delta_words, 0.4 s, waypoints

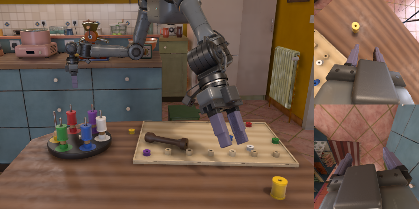R -485 409 1628, 0 100 0, -28 0 96, 94. L 170 278 584, 26 79 -55, -82 -12 -56, 44. Base. Camera 1247, 0 31 95, 100 1 0

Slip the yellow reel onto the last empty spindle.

R right 0 L right 84 down 32 near 49 tipnear 4 cw 9 tipright 10 B500500500
